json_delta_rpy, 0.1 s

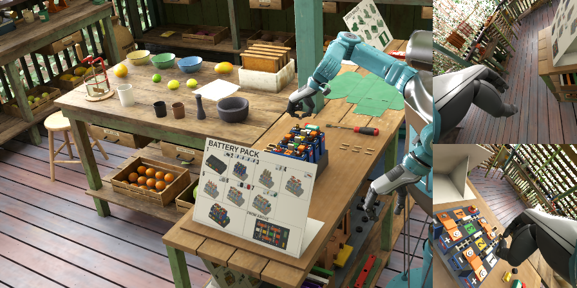R 478 -277 1096, 0 0 -100, 92 -39 1, 2, tips 18 34 106, 18 57 108, 6 45 63. L 449 431 1195, 0 0 -100, -100 -1 0, 43, tips 15 -18 125, 21 -76 126, 5 -76 126. Base. Camera 882 1382 2036, -4 -86 -51, -98 12 -12

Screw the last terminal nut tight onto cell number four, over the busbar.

{"right": {"position": {"x": 8.7, "y": 25.2, "z": -3.8}, "rotation": {"roll": -0.1, "pitch": 0.0, "yaw": -3.6}, "grip": 0.00}}
